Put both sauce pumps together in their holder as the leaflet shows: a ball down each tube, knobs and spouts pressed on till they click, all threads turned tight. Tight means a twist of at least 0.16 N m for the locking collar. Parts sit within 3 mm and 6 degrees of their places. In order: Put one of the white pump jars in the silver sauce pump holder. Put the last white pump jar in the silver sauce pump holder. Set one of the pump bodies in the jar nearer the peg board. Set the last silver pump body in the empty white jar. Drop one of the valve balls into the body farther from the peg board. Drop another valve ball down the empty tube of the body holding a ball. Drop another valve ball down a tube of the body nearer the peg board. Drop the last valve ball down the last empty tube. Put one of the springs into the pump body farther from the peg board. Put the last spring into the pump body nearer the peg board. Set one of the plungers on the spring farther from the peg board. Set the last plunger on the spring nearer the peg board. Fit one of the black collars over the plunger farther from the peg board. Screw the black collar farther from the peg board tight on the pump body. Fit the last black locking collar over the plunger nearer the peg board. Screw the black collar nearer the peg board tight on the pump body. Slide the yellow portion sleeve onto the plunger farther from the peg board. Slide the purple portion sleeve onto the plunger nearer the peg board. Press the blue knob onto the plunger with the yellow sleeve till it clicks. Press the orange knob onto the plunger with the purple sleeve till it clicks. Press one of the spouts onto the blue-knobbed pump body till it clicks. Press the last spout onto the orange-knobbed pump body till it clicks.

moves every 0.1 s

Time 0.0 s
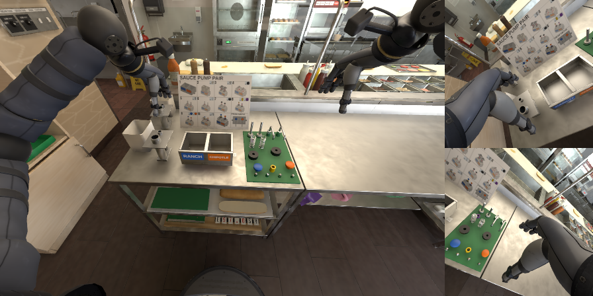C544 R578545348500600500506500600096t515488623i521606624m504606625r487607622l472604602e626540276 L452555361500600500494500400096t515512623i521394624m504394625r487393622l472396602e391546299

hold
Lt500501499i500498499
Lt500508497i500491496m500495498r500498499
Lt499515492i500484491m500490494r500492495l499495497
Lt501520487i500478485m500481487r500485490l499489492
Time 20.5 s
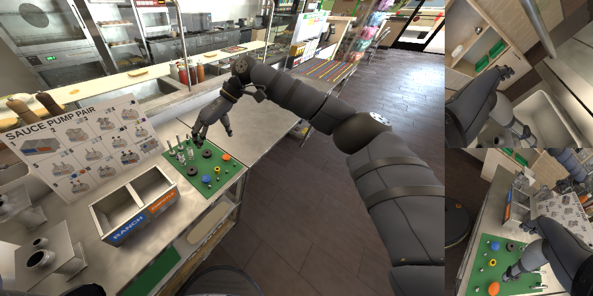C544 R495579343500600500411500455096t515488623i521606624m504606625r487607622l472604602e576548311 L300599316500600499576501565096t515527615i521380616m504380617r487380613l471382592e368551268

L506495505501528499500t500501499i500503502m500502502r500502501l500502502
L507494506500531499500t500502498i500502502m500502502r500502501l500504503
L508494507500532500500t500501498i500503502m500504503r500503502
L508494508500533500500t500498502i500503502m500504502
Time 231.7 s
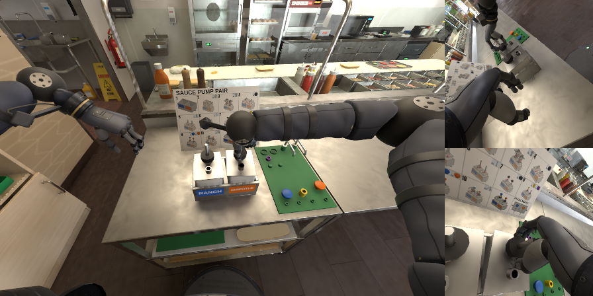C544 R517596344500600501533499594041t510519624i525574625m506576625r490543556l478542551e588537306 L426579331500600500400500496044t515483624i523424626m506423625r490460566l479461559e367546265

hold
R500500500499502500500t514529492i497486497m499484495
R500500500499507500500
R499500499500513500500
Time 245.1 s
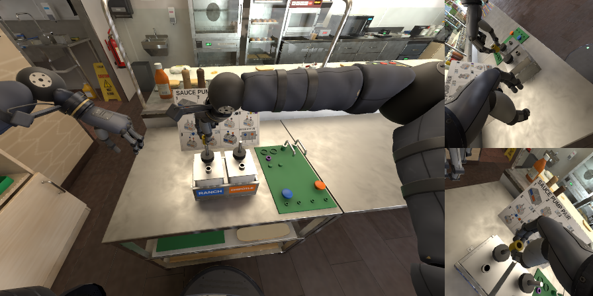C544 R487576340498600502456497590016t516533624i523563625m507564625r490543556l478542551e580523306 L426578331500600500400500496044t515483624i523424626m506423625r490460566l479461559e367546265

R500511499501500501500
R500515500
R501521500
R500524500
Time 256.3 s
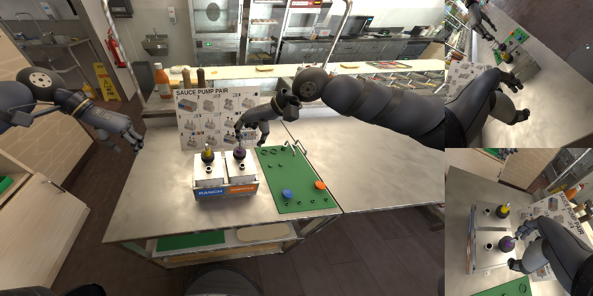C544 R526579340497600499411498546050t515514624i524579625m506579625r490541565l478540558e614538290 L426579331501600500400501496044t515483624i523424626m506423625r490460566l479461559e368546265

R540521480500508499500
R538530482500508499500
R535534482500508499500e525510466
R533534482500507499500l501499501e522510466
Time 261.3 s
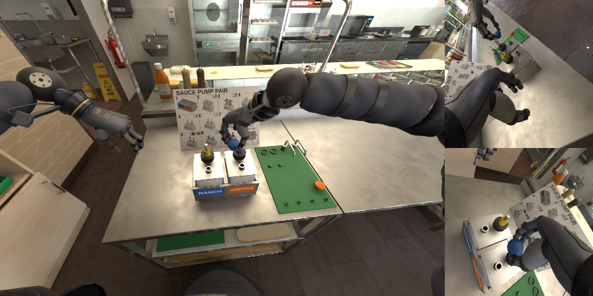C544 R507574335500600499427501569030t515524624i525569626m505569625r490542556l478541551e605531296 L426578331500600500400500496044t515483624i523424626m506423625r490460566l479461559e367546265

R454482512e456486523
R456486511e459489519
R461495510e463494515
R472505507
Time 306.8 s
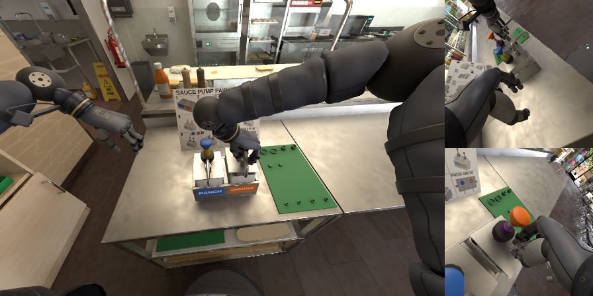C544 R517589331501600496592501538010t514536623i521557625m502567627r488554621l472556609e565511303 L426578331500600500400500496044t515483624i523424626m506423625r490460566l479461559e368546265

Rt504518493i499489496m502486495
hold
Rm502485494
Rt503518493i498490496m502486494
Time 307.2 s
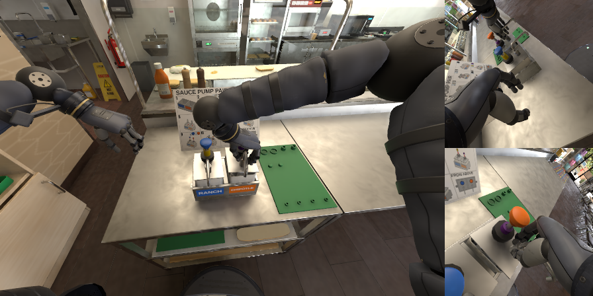C544 R517589331501600496592501538011t515535623i522557625m503566627r488554621l472555609e565511303 L426578331500600500400500496044t515483624i523424626m506423625r490460566l479461559e367546265

Rt502516495i498491497m502487495
Rt502514495i498492497
Rt502513495i498493497
R500499500501500499500t503513496i499494498m501488495
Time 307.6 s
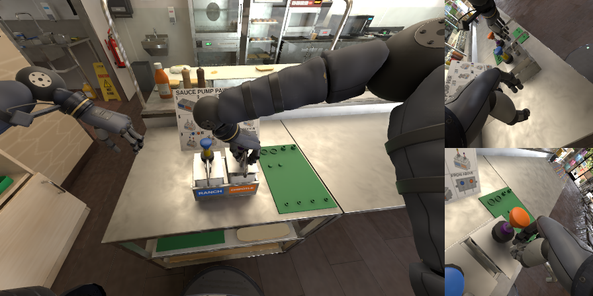C544 R517589332501600496592501538012t514534624i521557625m503566627r488554621l472555609e565511303 L426578331500600500400500496044t515483624i523424626m506423625r490460566l479461559e367546265

R500501501503499498500
R500501501504499497500t503517494i499493497m501487495
R500501500503499497500e492497499
R499501500503499498500i499492497r500499500l500499500
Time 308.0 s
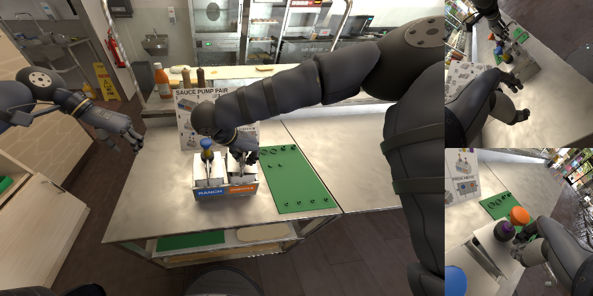C544 R517590332505600501592495540011t516535624i521557625m503565627r488554621l472555609e562511303 L426578331500600500400500496044t515483624i523424626m506423625r490460566l479461559e367546265

R499503500503499498500t501518494i499491497m501487495
R500504500
R501504500
Rt501516494i499492497
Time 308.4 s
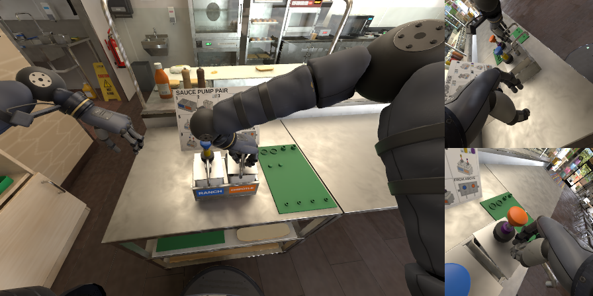C544 R517593333506600503591493540011t515534624i521556625m503565627r488553621l472554609e560512304 L426578331500600500400500496044t515483624i523424626m506423625r490460566l479461559e368546265

R500499499t501516495i499494498
Rt501515495m501488496
Rt501514495i499495498
Rm501489496
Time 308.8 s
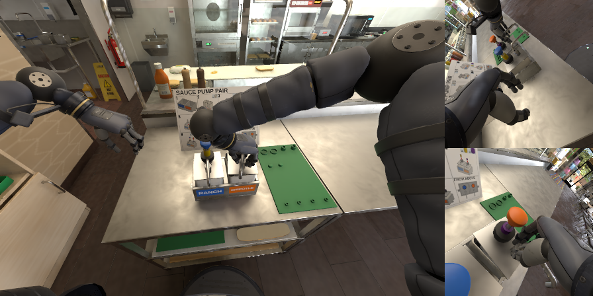C544 R517593333506600503591493540012t515534624i521557625m503564627r488553621l472554609e560512304 L426578331500600500400500496044t515483624i523424626m506423625r490460566l479461559e367546265

Rt500514495
hold
hold
hold
R500497499500498501500
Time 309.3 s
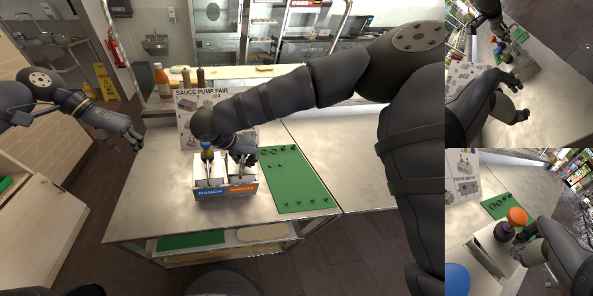C544 R517593333506600503591493540012t515534624i521557625m503564627r488553621l472554609e560512304 L426578331500600500400500496044t515483624i523424626m506423625r490460566l479461559e367546265

R500496500500497501500i500496499
R500496500500497501500
R500497500500496501500
R500498500500496501500
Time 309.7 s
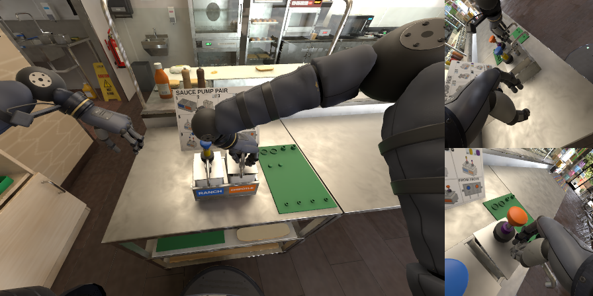C544 R517592333505600503589494545012t515534624i522557626m503564627r488553621l472554609e562511303 L426578331500600500400500496044t515483624i523424626m506423625r490460566l479461559e367546265

R500498500500496501500t499512496
R500498500500496502500
R501499501500496502500
Ri499496499
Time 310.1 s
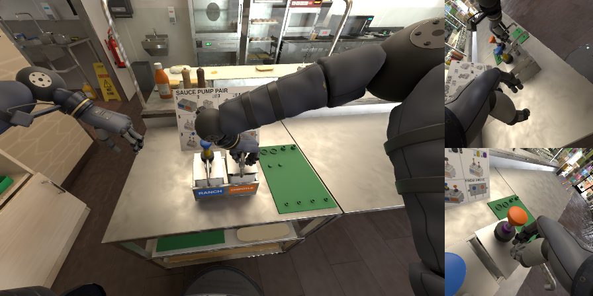C544 R517592333502600503586496550012t516533624i522557626m503564627r488553621l472554609e564511303 L426578331500600500400500496044t515483624i523424626m506423625r490460566l479461559e367546265

R500499500500499500500t499512496i499497499m501490496
hold
hold
R500499499500499501500
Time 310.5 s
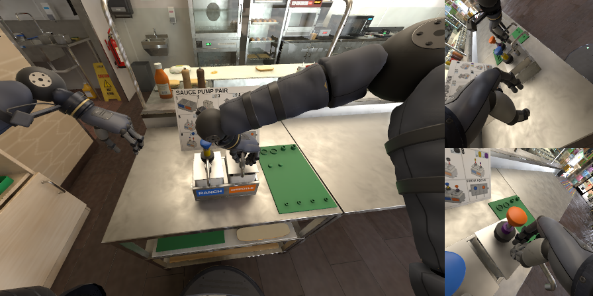C544 R517592334503600503586496551012t516533624i521557626m503564627r488553621l472554609e564511303 L426578331500600500400500496044t515483624i523424626m506423625r490460566l479461559e367546265

R500499499500498501500t498514496
R501499500500497501500
R501499500500497501500
R501500500500497502500t498512496
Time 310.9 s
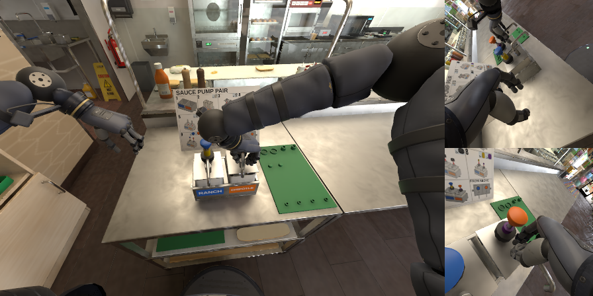C544 R517592334501600503584497554012t516533625i521557626m503564627r488553621l472554609e566511303 L426578331500600500400500496044t515483624i523424626m506423625r490460566l479461559e368546265

R501502500i500498499
R501503499t498511496
R500504499500499500500m501492497
R500505500t498513496m501492497
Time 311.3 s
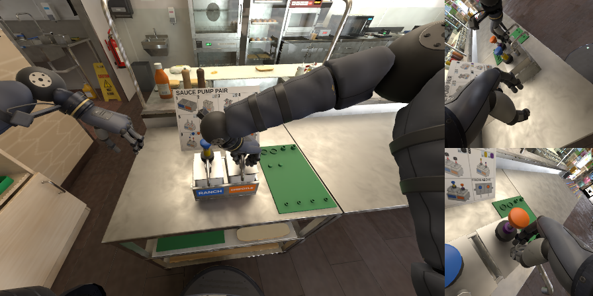C544 R517594333500600503583498556012t515532625i521556625m503563626r488553621l472554609e567512303 L426578331500600500400500496044t515483624i523424626m506423625r490460566l479461559e367546266

R500504500t498517494i500498499m501492497
R500503500t498520493i500497499m501491497
Rt499520493
Rt499522492i499496499
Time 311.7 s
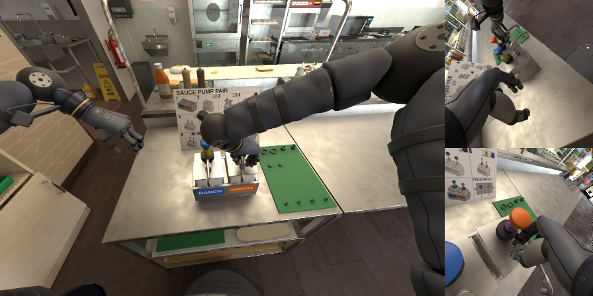C544 R517594333500600503582498556011t515533624i521555625m503563626r488553621l472554609e567512304 L426578331500600500400500496044t515483624i523424626m506423625r490460566l479461559e368546266

Rm501490497
Rt498520493
R501501500t498519493i500497499
R500499500
R500499500t498517494i500498499
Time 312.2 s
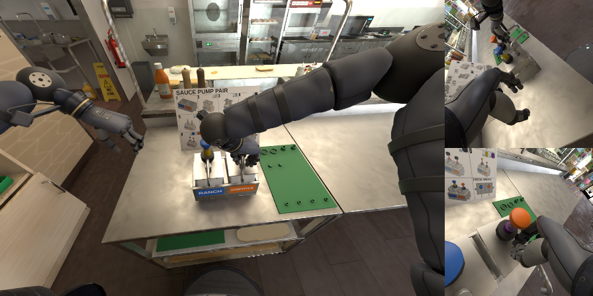C544 R517594333500600503582498556011t515533624i521555625m503563626r488553621l472554609e567512304 L426578331500600500400500496044t515483624i523424626m506423625r490460566l479461559e368546265

R499498500500499501500t498516494i500499499
R498498500500498502500t498516495i500499500m501490497
R498498500500498502500t498516494m501490496
R498499500500498502500t498517494e501498499
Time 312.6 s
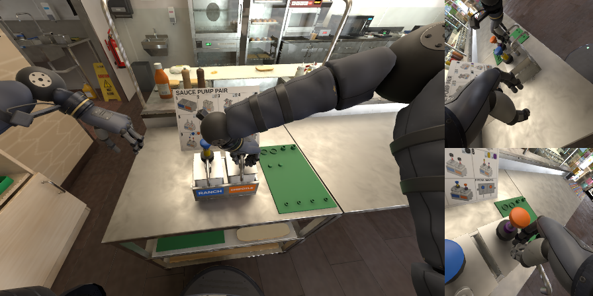C544 R517594333499600503581499558011t515533624i521556625m503564627r488553621l472554609e567512303 L426578331500600500400500496044t515483624i523424626m506423625r490460566l479461559e367546265

R498500501500498502500t497515495e501498499
R499501500e502500500
R499501500500499501500t497513496e502502501
R500502500499499502500e502501500
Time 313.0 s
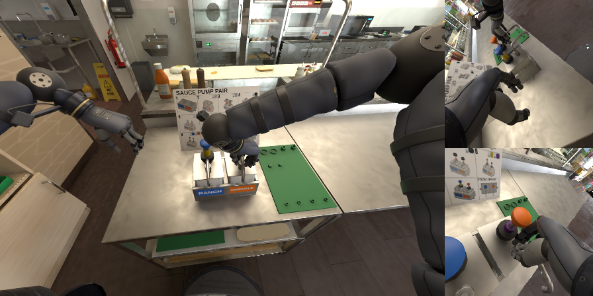C544 R516595333497600503580501560011t514534624i522556626m503565627r488553621l472554609e568512303 L426578331500600500400500496044t515483624i523424626m506423625r490460566l479461559e367546265

R500503500t498512496
Rt498511496
Ri499499499 L499500500
hold
Rt498513495
R500503500t498514495i500498499 L500500500
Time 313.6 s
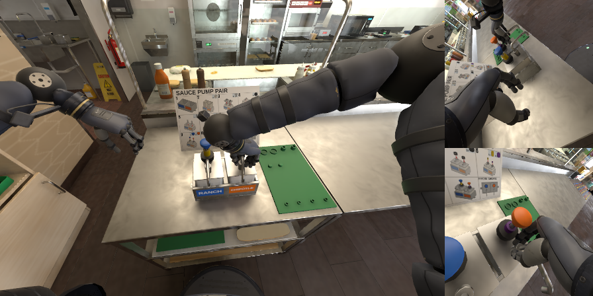C544 R516595333496600502580502560011t515534624i521556625m503564626r488553621l472554609e568512303 L426578331500600500400500496044t515483624i523424626m506423625r490460566l479461559e367546265

R500502500t499506498i500499500m501495499
R500501500t500499500i500501500m500501500
R500500500t500498500i500502500m500502500r500502500l500502500
Rt500497500i500503500m500503500r500504500l500504500
Rt500496500i500505500m500503499r500505500l500505500
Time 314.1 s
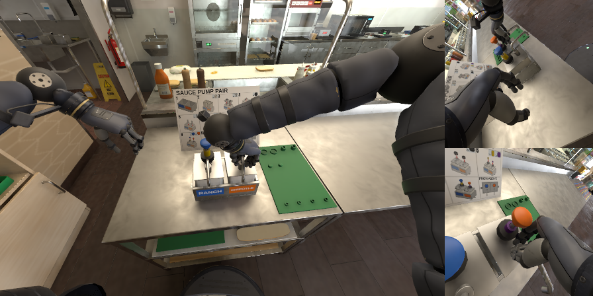C544 R516595333495600502580502560015t515532624i521556625m503567627r488554621l472556609e569512303 L426579331500600500400500496044t515483624i523424626m506423625r490460566l479461559e367546265

Rt500491500i500515500m500508499r500515500l500513500
R501499501t500489500i500520500m501510499r500518500l500518500
Ri500521500m501505500
R501492501i500517500m501501500r500508500l501510500
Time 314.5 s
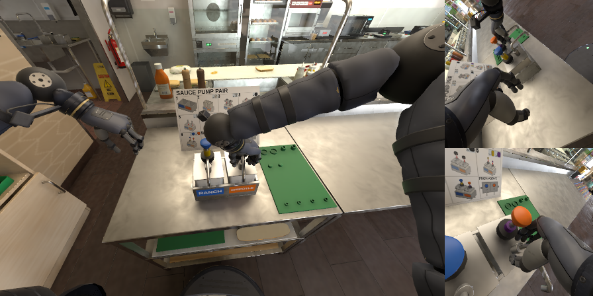C544 R516595333495600502580502560038t515522624i520573624m504576626r487572621l472573610e569512303 L426578331500600500400500496044t515483624i523424626m506423625r490460566l479461559e367546266

R500483501i501512500
R500470500i500503500
R500458499i500494501
R500454500500495500500i500491501
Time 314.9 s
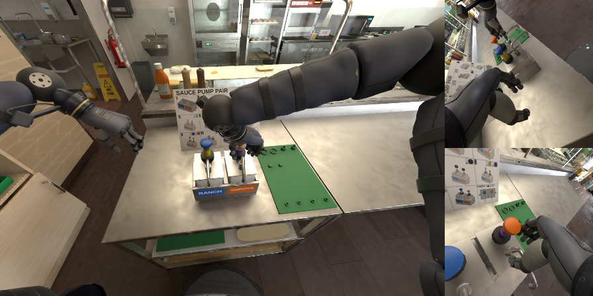C544 R516583333495600502580502560044t515520624i521582625m504575626r487574621l473577610e571506299 L426579331500600500400500496044t515483624i523424626m506423625r490460566l479461559e367546265

R500457501500487500500e514481483
R500471503501478500500i500496500
R500489504501470500500
R501500505501467499500
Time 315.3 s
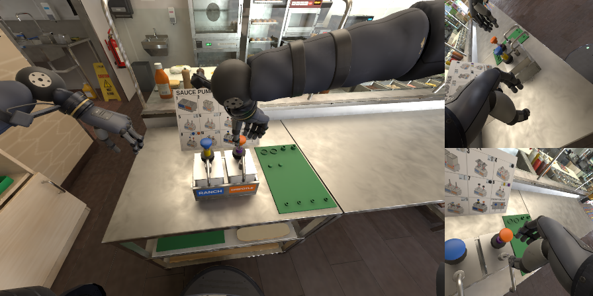C544 R516570335495600502557502582040t515520624i521575625m504575626r487575621l473577610e581502294 L426578331500600500400500496044t515483624i523424626m506423625r490460566l479461559e368546266

R501502505501466499500e531510495
R500501505501465500500e532511493
R500501504501465500500e532515493
R501501504501466500500e532518493
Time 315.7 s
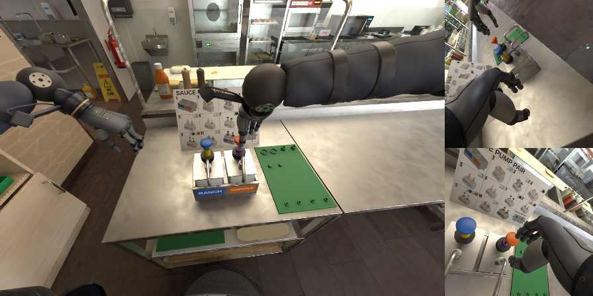C544 R516570337496600500508500600040t515520624i521574625m504575626r487575621l473577610e594507291 L426578331500600500400500496044t515483624i523424626m506423625r490460566l479461559e367546265

R501501505500466500500e528519494
R500502505500465500500e525520495
R500502505501465500500
R500501505501466500500 L500500500
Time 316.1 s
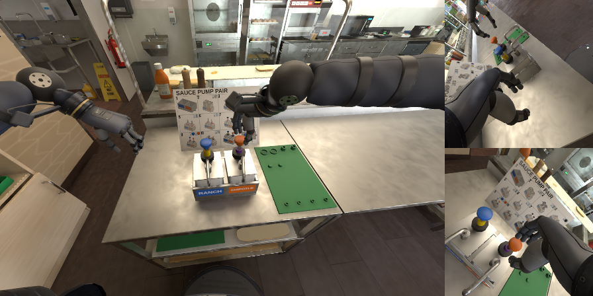C544 R516571339497600499456500590040t515520624i521574625m504575626r487575621l473577610e605516289 L426578331500600500400500496044t515483624i523424626m506423625r490460566l479461559e367546265

R501501505501466500500
R501501505501465500500
R500502505501465499500
R500502505501465499500
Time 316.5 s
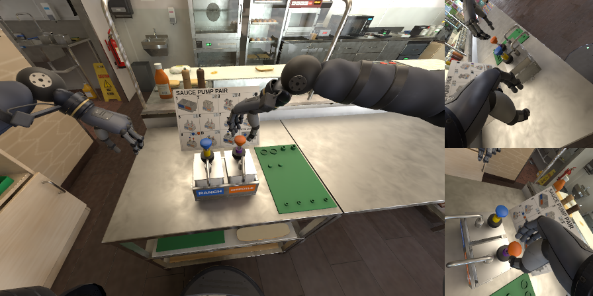C544 R516572341498600499417499555040t515520624i521574625m504575626r487575621l473577610e608526292 L426578331500600500400500496044t515483624i523424626m506423625r490460566l479461559e367546265

R500502504501465500500e493520512
R500501504501465500500e488517514
R500501504501465500500e482515517
R500502504501466499500
